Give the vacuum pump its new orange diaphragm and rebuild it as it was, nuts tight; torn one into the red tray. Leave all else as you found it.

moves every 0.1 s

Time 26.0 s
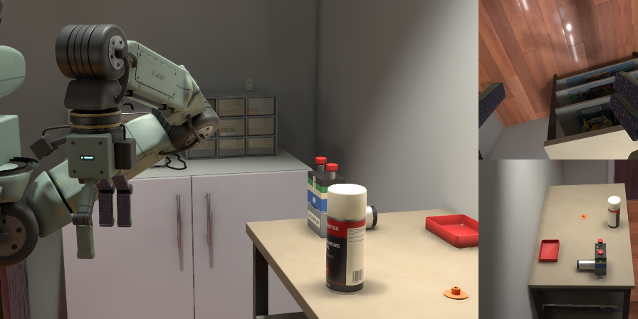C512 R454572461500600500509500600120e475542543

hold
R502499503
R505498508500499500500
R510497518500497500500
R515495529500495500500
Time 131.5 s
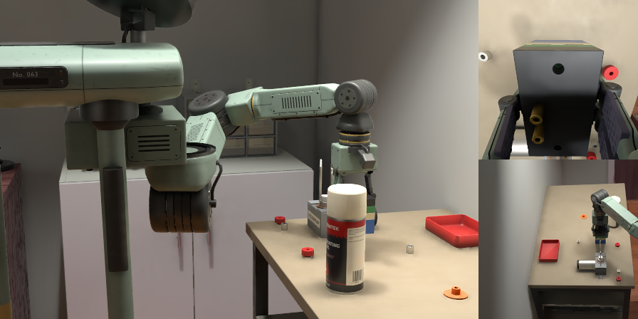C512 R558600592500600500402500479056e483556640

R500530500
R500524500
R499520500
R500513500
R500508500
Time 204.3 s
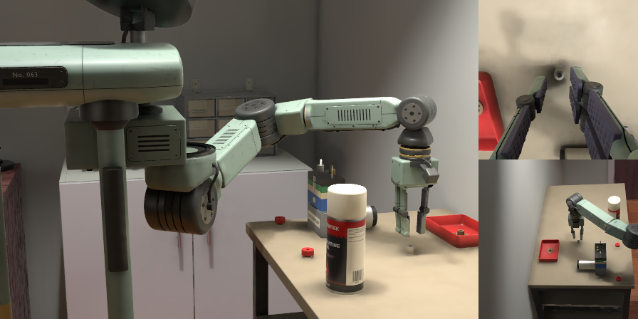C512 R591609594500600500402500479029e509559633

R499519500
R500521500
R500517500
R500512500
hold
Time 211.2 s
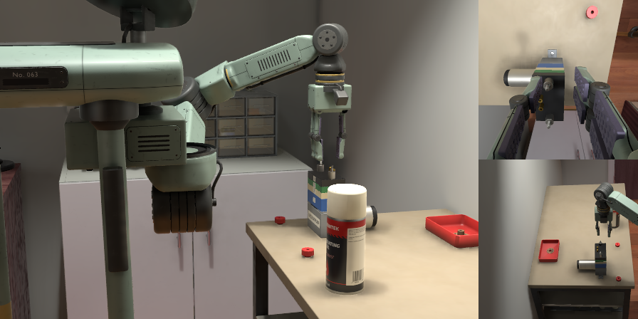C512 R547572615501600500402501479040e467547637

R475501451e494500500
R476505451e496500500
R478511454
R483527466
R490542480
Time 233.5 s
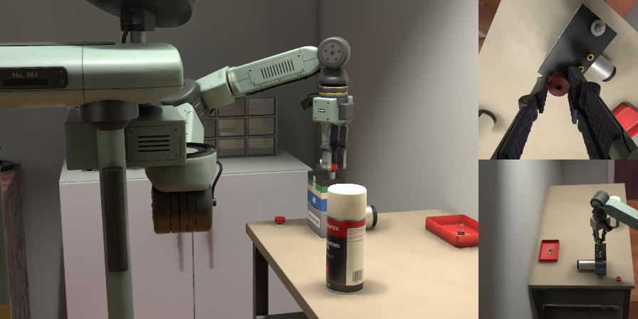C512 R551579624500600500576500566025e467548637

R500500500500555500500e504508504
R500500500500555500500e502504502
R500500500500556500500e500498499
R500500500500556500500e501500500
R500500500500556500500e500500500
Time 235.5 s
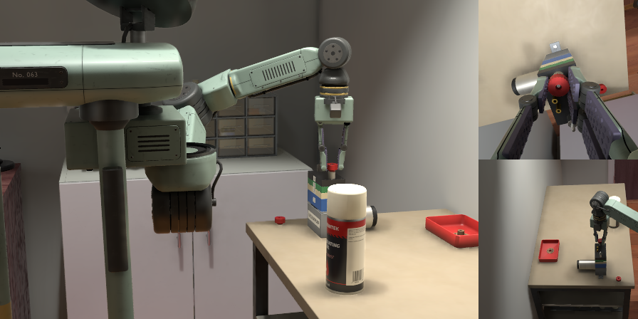C512 R551579624500600500402500519024e468550638

R500500500500556499500e501504502
R500500500500555499500e499500500
R500500500500556499500e499500500
R500500500500556500500e499501500
R500500500500556500500e503508503
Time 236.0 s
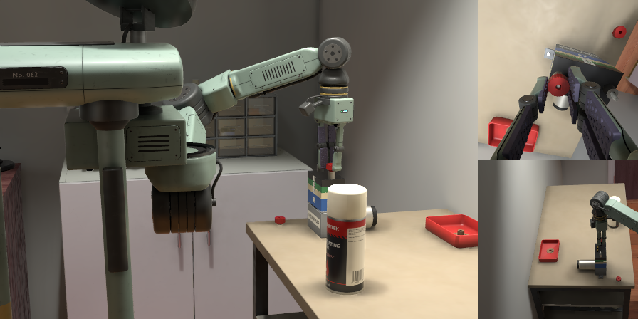C512 R551579624500600500464500593024e468551639

R500500500500552500500
R500500500500533500500
R500500500500513500500
hold
hold
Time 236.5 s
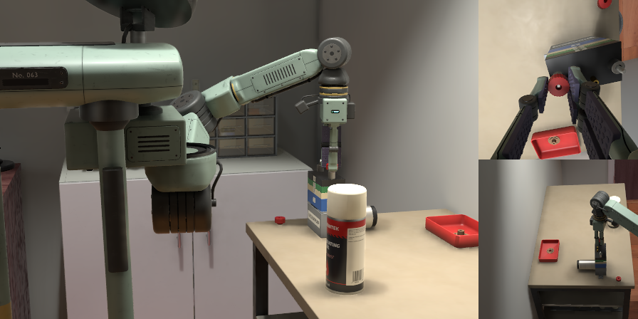C512 R551580624500600500503500600024e470555640

R500500500500492500510
R500500500500482500508
R500500500500466500500e492484494
R500500500500452500500
R500500500500447500500e492484493
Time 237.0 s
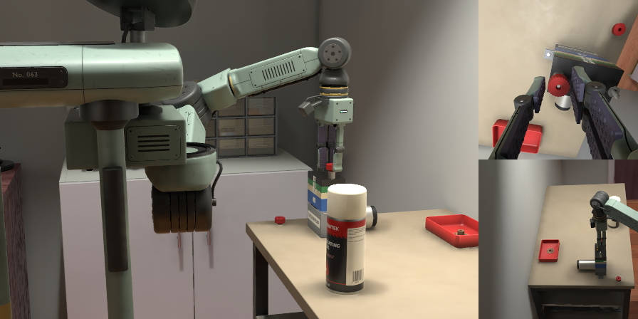C512 R551580624500600500450499586032e468549638

R501500500500444499500e496492496
R501500500500444499500e499500500
R500499500500445500500e500500500
R500500500499444500500e500501501
R500500501500444500500e500500500
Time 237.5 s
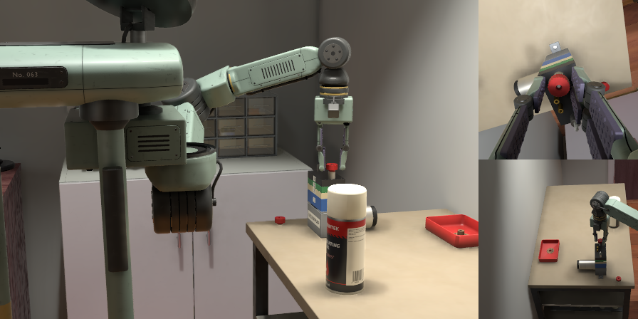C512 R552579624500600500400500504032e467548637

R500500501500444500500e500501500
R500500500500444500500e500502501
R500500500500444500500e500501501
R500500500500445500500e499498499
R500500500500445500500e499499499
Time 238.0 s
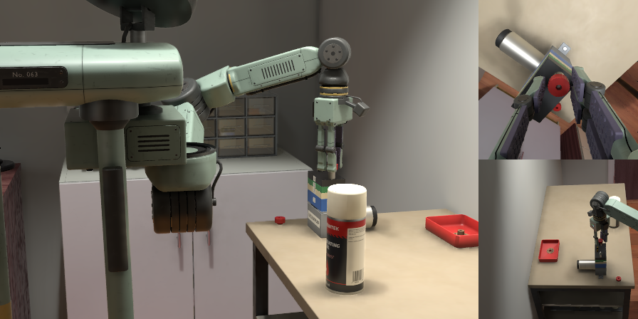C512 R552580624500600500444500417032e467548637

R500500500500445500500e499500500
R500500500500444500500e500500500
R499500500500444500500e500502501
R499500500500445500500e500502501
R500500500500444500500e500502501
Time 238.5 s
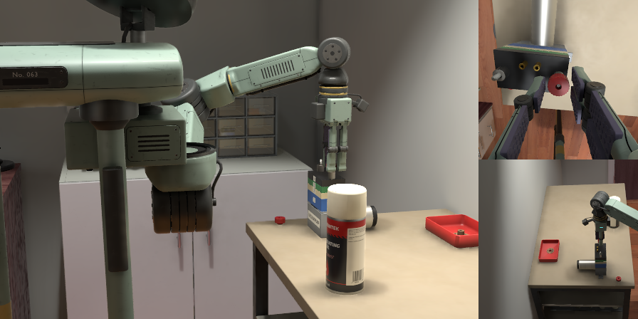C512 R551579624500600500540500408032e467548637

R500500500500445500500e500500500
R500500500500444500500e500500500
R500500500500445500500e499498499
R500500500500443500500e500500500
R500500500500444500500e500500500
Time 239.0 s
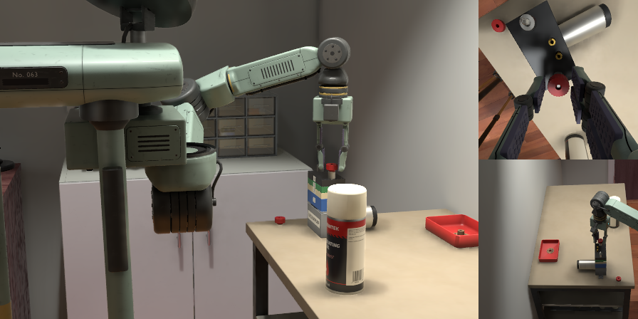C512 R551579624500600500599500486032e467548637

R500500499500445500500e500501500
R500500499500444500500e500500500
R500500500500445500500e500499500
R500500500500444500500e501501501
R500500500500449500500e500499499
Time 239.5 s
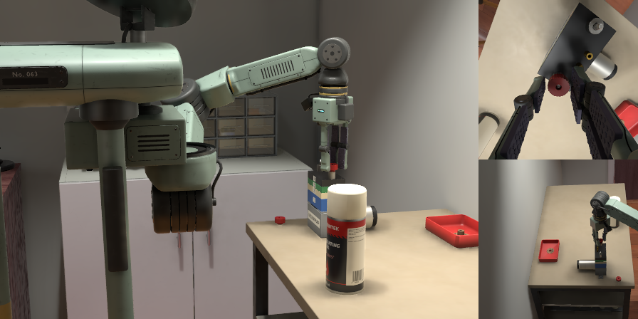C512 R551579624500600500565500576032e467548637

R500500500500467500500
R500500500
R500500500500498500500
hold
R500500500500501500468
R500500500500508500500
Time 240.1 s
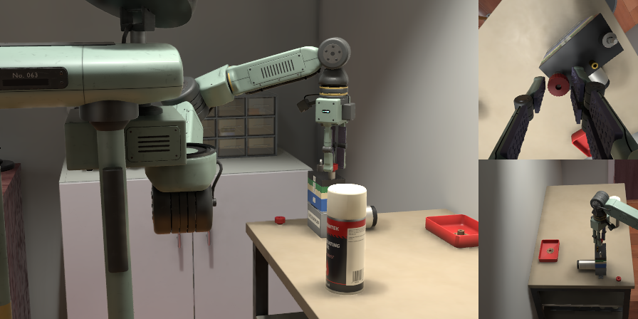C512 R551580624500600500549500587031e466547637

R500500500500517500500
R500500500500533500500e501503502
R500500500500547500500
R500500500500554500500e503506503
R500500500500557500500e502505502
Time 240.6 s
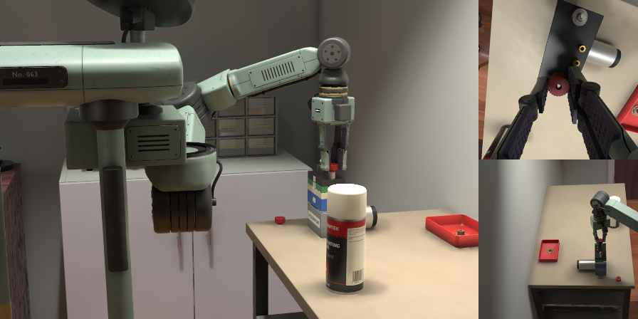C512 R551580624500600500592500540024e468550638

R500500500500555500500e499498499
R500500500500556500500e502503501
R500500500500556500500e501501500
R500500500500557500500e501502501
R500500500500555500500e501499500
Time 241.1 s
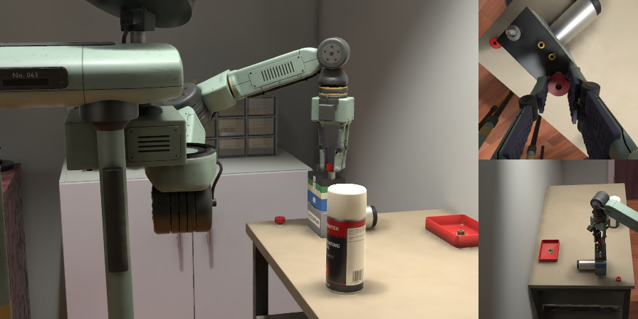C512 R551580624500600500583500444024e468551639

R501500500500556500500e500498499
R501500500500556500500e501500500
R501500500500555500500e500498499
R500500500500556500500e501499500
R500500500500556500500e500498499
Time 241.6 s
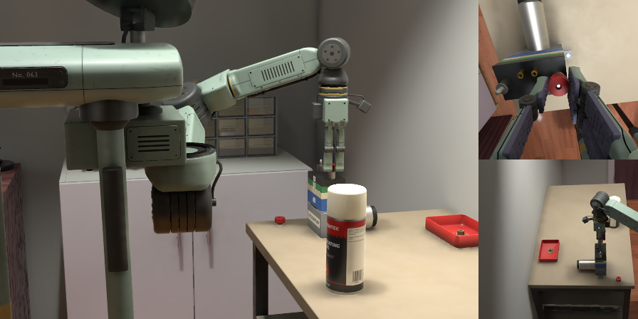C512 R551580625500600500497500400024e468550638

R500500500500556500500e502503501
R501500500500557500500e502502501
R501500500500557500500e500499500
R500500500500555500500e500500500
R500500500500556500500e499498499
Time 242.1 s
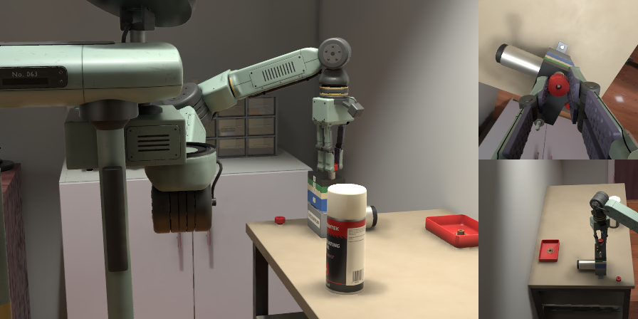C512 R551580624500600500413500451024e468551639

R500500500500555499500e499500500
R500500500500556499500e499500500
R500500500500557500500e499499499
R500500500500558500500e501501500
R500500500500557500500e501502501
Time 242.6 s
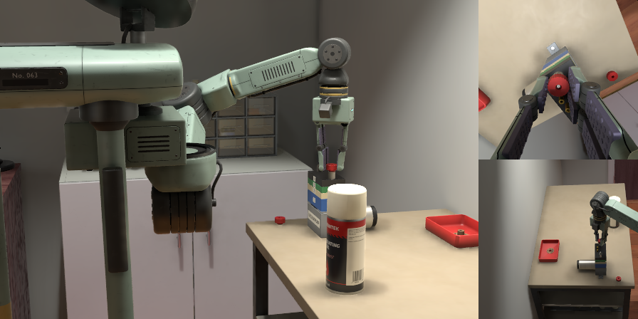C512 R551580624500600500411500546025e468550638

R500500500500557500500e502503502
R501500501500558500500e500499500
R500500500500558500500e502505502
R500500500500553499500
R500500500500534500500
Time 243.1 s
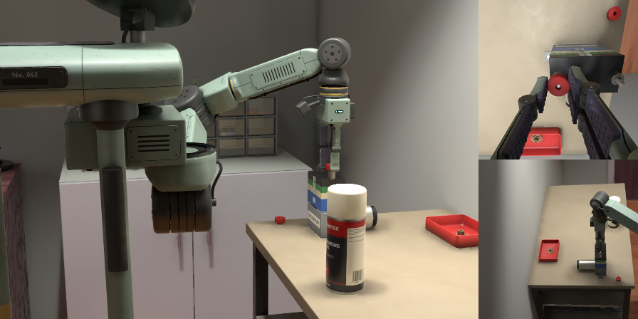C512 R551580624500600500490500600025e469553640

R500500500500514500500
hold
hold
R500500500500494500510
R501500500500484500508
